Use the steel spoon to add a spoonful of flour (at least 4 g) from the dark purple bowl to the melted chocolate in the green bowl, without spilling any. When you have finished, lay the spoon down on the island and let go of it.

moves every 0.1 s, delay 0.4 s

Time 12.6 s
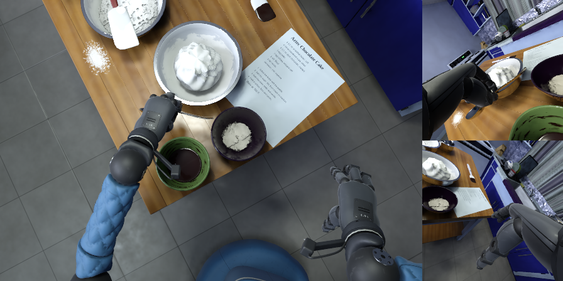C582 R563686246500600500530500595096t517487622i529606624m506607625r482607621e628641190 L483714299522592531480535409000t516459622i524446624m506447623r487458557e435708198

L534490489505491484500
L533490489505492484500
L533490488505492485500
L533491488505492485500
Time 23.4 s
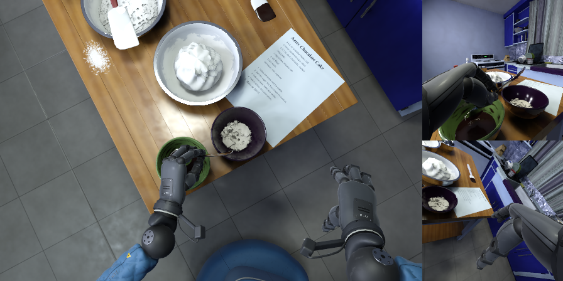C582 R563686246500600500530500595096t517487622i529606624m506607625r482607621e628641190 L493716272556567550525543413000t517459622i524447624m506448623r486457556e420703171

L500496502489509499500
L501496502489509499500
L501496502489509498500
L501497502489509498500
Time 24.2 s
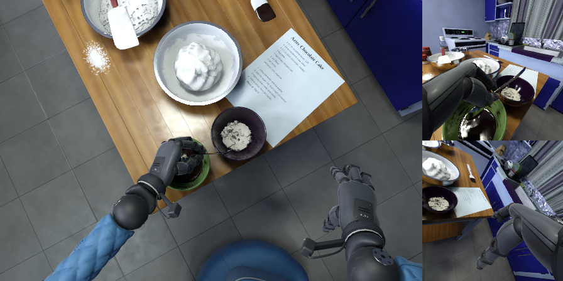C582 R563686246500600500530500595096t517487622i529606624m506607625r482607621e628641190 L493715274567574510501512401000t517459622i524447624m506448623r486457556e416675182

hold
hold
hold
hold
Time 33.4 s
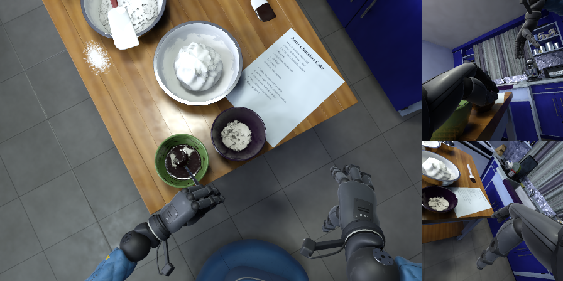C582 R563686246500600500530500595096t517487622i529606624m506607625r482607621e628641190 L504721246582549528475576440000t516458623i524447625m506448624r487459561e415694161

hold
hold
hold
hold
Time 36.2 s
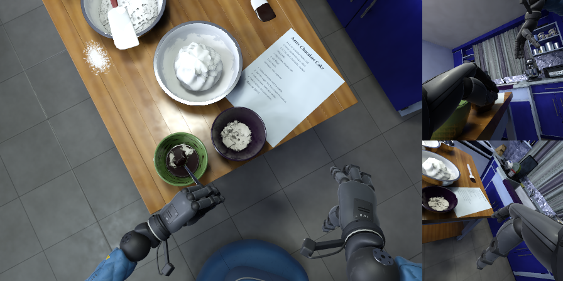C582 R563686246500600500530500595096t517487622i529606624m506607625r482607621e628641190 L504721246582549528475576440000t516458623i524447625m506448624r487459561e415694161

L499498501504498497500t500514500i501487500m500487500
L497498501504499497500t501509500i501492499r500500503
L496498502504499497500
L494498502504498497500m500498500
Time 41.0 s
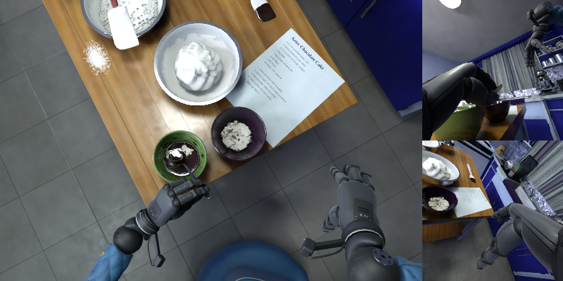C582 R563686246500600500530500595096t517487622i529606624m506607625r482607621e628641190 L495719252586532541490587452000t517460623i524444624m506447625r487458557e418704158

hold
hold
hold
hold
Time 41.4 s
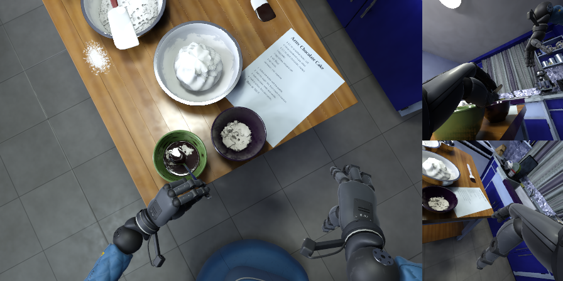C582 R563686246500600500530500595096t517487622i529606624m506607625r482607621e628641190 L495719252586532541490587452000t517460623i524444624m506447625r487458557e418704158

hold
hold
hold
hold
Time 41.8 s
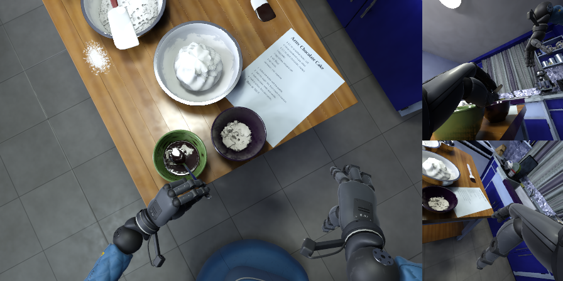C582 R563686246500600500530500595096t517487622i529606624m506607625r482607621e628641190 L495719252586532541490587452000t517460623i524444624m506447625r487458557e418704158

hold
hold
hold
hold
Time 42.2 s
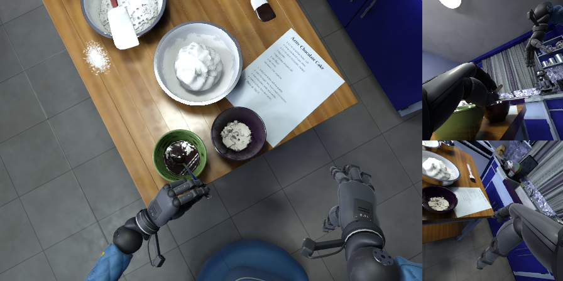C582 R563686246500600500530500595096t517487622i529606624m506607625r482607621e628641190 L495719252586532541490587452000t517460623i524444624m506447625r487458557e418704158

hold
hold
hold
hold
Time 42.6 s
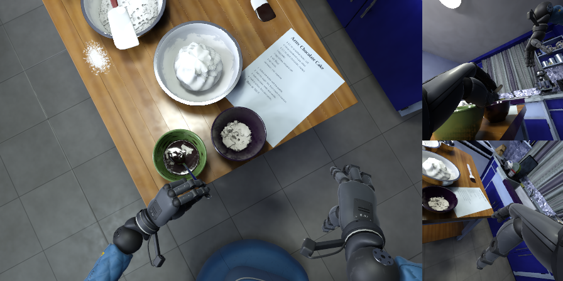C582 R563686246500600500530500595096t517487622i529606624m506607625r482607621e628641190 L495719252586532541490587452000t517460623i524444624m506447625r487458557e418704158

hold
Lt501488496r500499499
hold
L501498499m500511494
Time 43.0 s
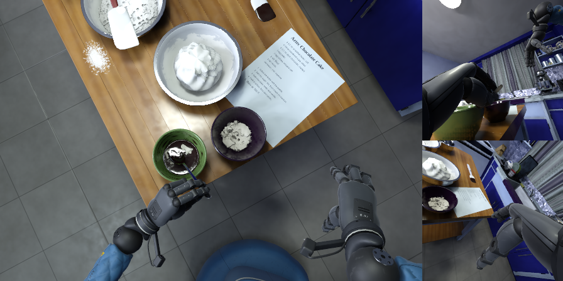C582 R563686246500600500530500595096t517487622i529606624m506607625r482607621e628641190 L495719252586532541490587452000t517460623i524444624m506447625r487458557e418704158

L501494499498500499500t503478491i499510497m500515492
L502489500495500498500t504475488i499511495m500517490
L504485500492499497500t504475488i499512495
L504482501490499496500t504474488
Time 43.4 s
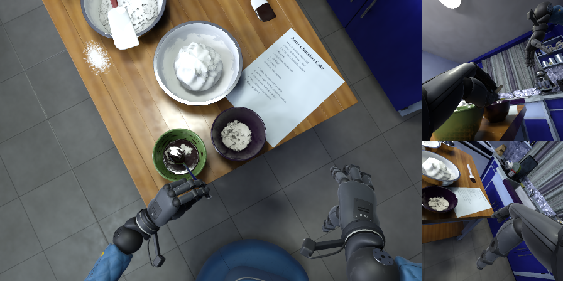C582 R563686246500600500530500595096t517487622i529606624m506607625r482607621e628641190 L495719252586532541490587452000t517460623i524445624m506447625r486457556e418704158

L504480503489498495500
L505481506488497496500
L505482509488497496500
L505483511487496497500
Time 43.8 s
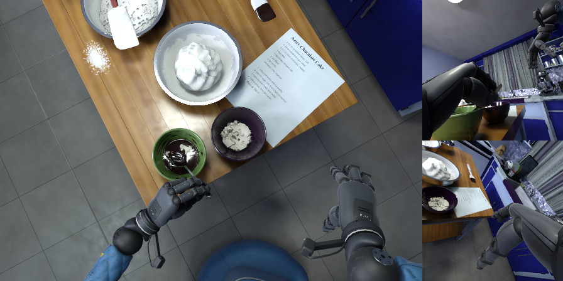C582 R563686246500600500530500595096t517487622i529606624m506607625r482607621e628641190 L496714252586533538493583444000t517459623i524445624m506448624r486457556e417701158

L504484512487495497500
L504485512487495497500
L503486513487495497500
L503487513488494496500
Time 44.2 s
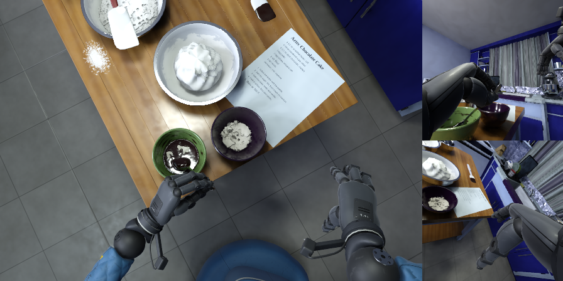C582 R563686246500600500530500595096t517487622i529606624m506607625r482607621e628641190 L498707256587534535501571429000t517459623i524444624m506448624r486457556e416699159

L502488513489493496500
L502489513489492497500
L501491512491493497500
L500494508494495498500
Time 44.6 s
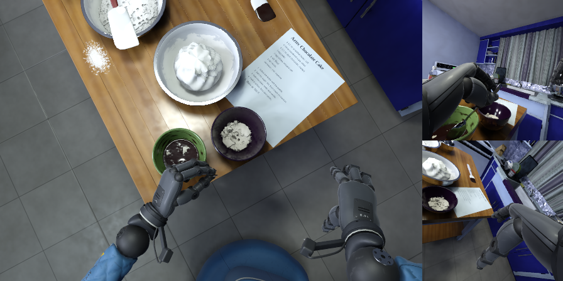C582 R563686246500600500530500595096t517487622i529606624m506607625r482607621e628641190 L499701262586538534510554417000t517459623i524444624m506448624r486457556e417700163

L500497504497497499500
L500498500499499500500
hold
hold
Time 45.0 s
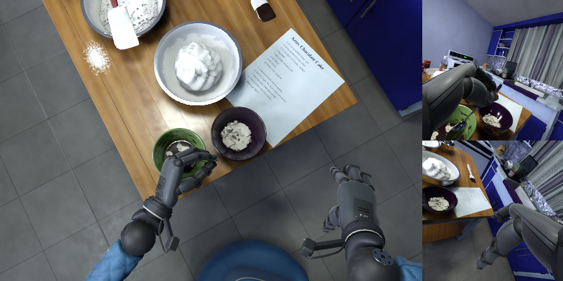C582 R563686246500600500530500595096t517487622i529606624m506607625r482607621e628641190 L500698268584539537521540411000t517459623i524444624m506448624r486457556e421707168

L504492497502500504500
L507486496505499508500
L509485494507499510500
L510488493507498512500
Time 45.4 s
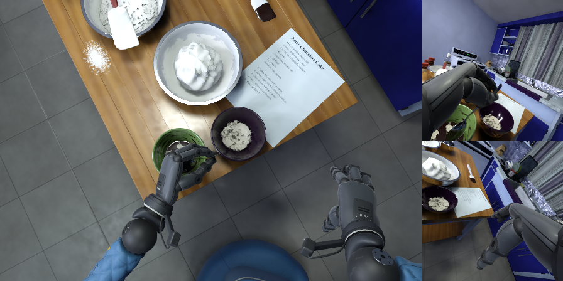C582 R563686246500600500530500595096t517487622i529606624m506607625r482607621e628641190 L500698269584539538523538410000t517459623i524444624m506448624r486457556e421708168

L511494493508498514500
L511502493509499514500
L510507493509499514500e503504503
L509508493509498515500
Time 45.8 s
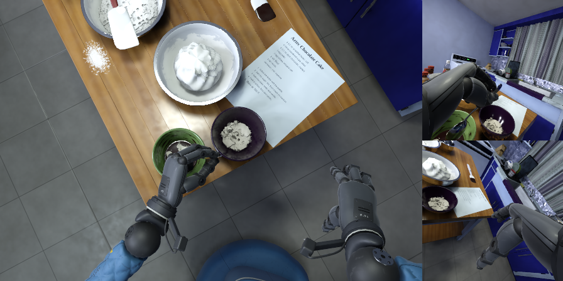C582 R563686246500600500530500595096t517487622i529606624m506607625r482607621e628641190 L502693268578546542519547414000t517459623i524444624m506448624r486457556e422708171

L509509494509498515500
L508511495509498515500
L507512496509499515500
L506511496508499513500
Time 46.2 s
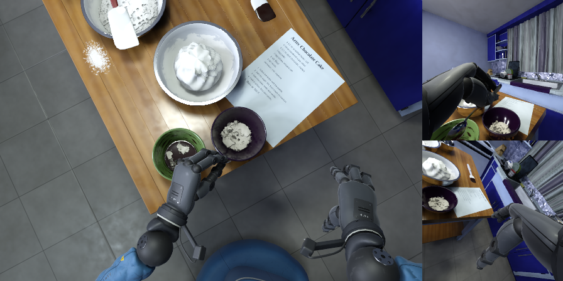C582 R563686246500600500530500595096t517487622i529606624m506607625r482607621e628641190 L506695266566555551509562422000t517459623i524444624m506448624r486457556e423711172

L504509497506499510500
L503506497504499508500
L502502498
L501499499501500501500
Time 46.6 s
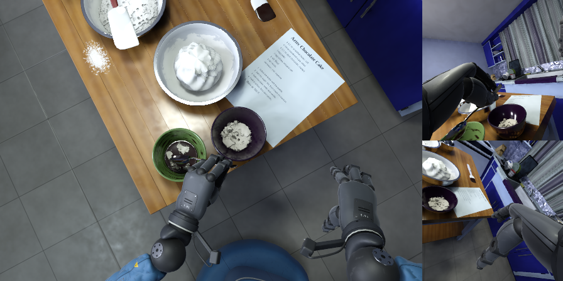C582 R563686246500600500530500595096t517487622i529606624m506607625r482607621e628641190 L509701265551561561496573431000t517459623i524444624m506448624r486457556e426715171

L500499499
hold
L502498499
L511494500498503497500
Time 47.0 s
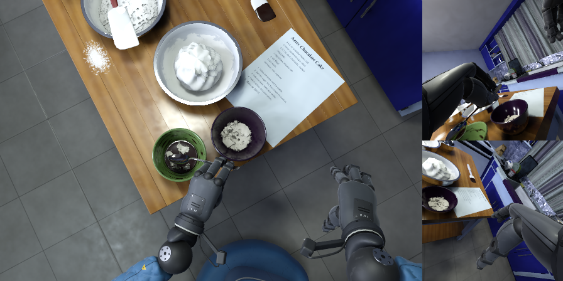C582 R563686246500600500530500595096t517487622i529606624m506607625r482607621e628641190 L509704264544562565490575435000t517459623i524444624m506448624r486457556e427716171

L521489502496506493500
L529486504494509490500
L533484505493510489500
L535483506493511488500e511494533
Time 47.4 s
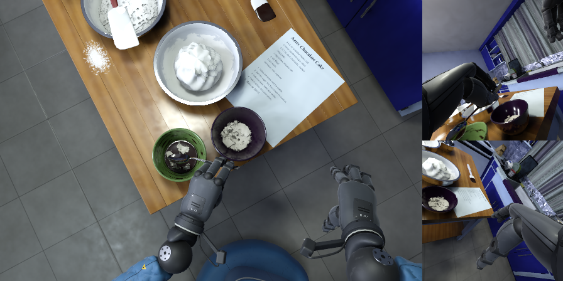C582 R563686246500600500530500595096t517487622i529606624m506607625r482607621e628641190 L510704265545562564490575435000t517459623i524444624m506448624r486457556e427716173

L536484506493511488500
L534486506493511488500t502475488i499513494m500515491
L532489506493511488500
L526497505495509491500
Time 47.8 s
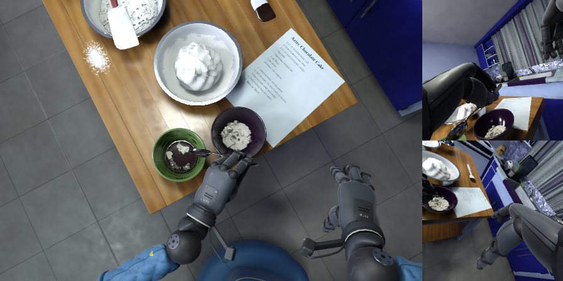C582 R563686246500600500530500595096t517487622i529606624m506607625r482607621e628641190 L524698267562559551492570429000t517459623i524444624m506448624r486457556e431714186

L518506503497506494500
L510515501498503496500
L505520499499501498500
L502518498
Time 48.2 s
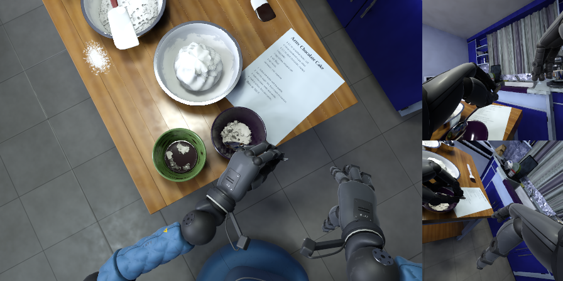C582 R563686246500600500530500595096t517487622i529606624m506607625r482607621e628641190 L539693269579551533491564423000t517459623i524445624m506448624r486457556e439715196

L500512499
L500505499
hold
hold
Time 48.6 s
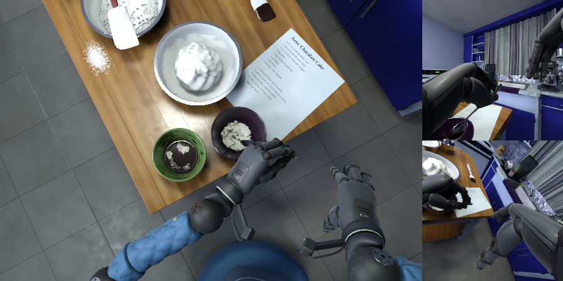C582 R563686246500600500530500595096t517487622i529606624m506607625r482607621e628641190 L543701270583548529491562422000t517459623i524445624m506448624r486457556e441720194

hold
L501505499499500501500
L501512499498501502500
L500515499498501502500
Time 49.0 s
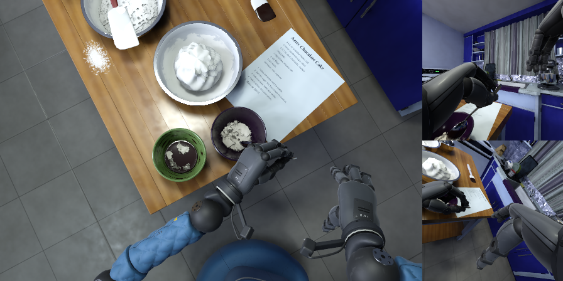C582 R563686246500600500530500595096t517487622i529606624m506607625r482607621e628641190 L543703270583548529491562422000t517459623i524445624m506448624r486457556e441720194

L500515501499501503500
L502513504500500505500
L502509508502500506500
L502507510503500507500
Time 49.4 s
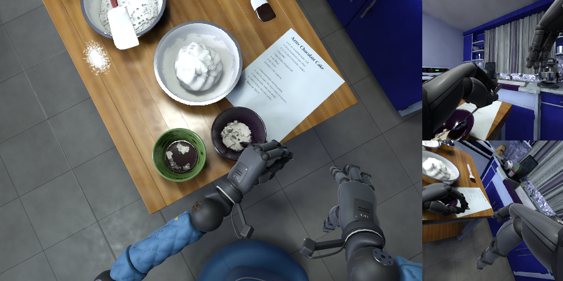C582 R563686246500600500530500595096t517487622i529606624m506607625r482607621e628641190 L543707270582550527490560421000t517459623i524445624m506448624r486457556e441720193

L502506510503500507500
L501504510503499506500
L500503510504498505500
L501503510505497504500
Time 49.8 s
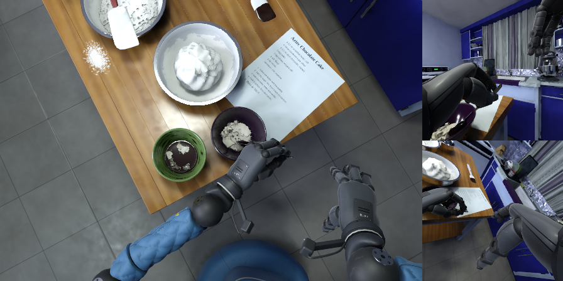C582 R563686246500600500530500595096t517487622i529606624m506607625r482607621e628641190 L543713273578556527485560422000t517459623i524445624m506448624r486457556e441718196

L501503509506496504500
L503502507508495504500
L504502506510495503500
L504502504511494504500
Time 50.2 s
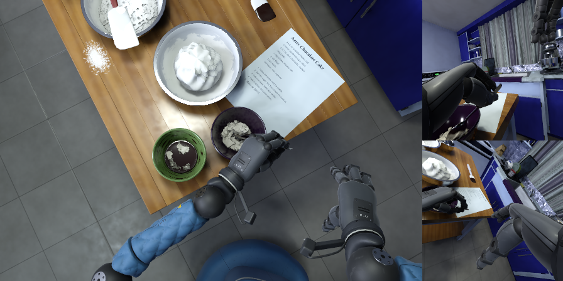C582 R563686246500600500530500595096t517487622i529606624m506607625r482607621e628641190 L543716279573560532481563425000t517459623i524445624m506448624r486457556e444719198

L504502502511494505500
L505502500511495505500
L506503500511496506500
L506503499511497506500
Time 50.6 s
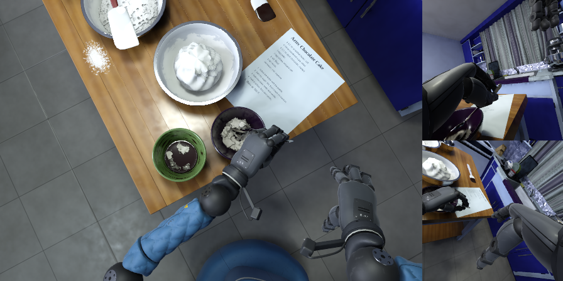C582 R563686246500600500530500595096t517487622i529606624m506607625r482607621e628641190 L544718283567559545483571432000t517459623i524444624m506449624r486457556e451727196

L505502498512497505500
L504503497511497506500
L505504497511497506500
L505504496511497506500
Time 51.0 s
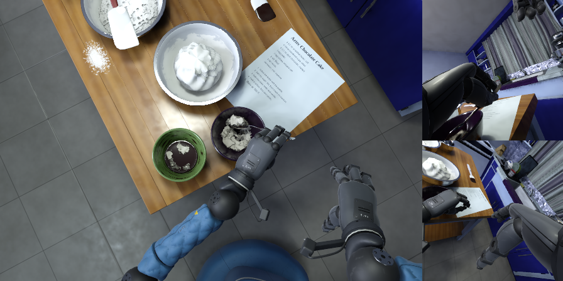C582 R563686246500600500530500595096t517487622i529606624m506607625r482607621e628641190 L546719284558556559481580443000t517459623i524444624m506449624r486457556e458734192

L505504495510498507500
L504502493510499507500
L503500492510499507500
L502496488510499505500
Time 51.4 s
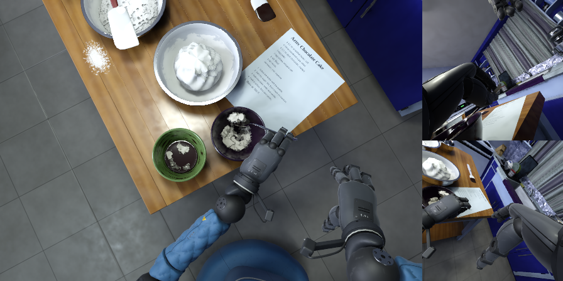C582 R563686246500600500530500595096t517487622i529606624m506607625r482607621e628641190 L547721284551549571477587457000t517459623i524444624m506449624r486457556e465741186

L502491485510499503500
L502489484510499503500
L502489484510499503500
L502490486508499503500
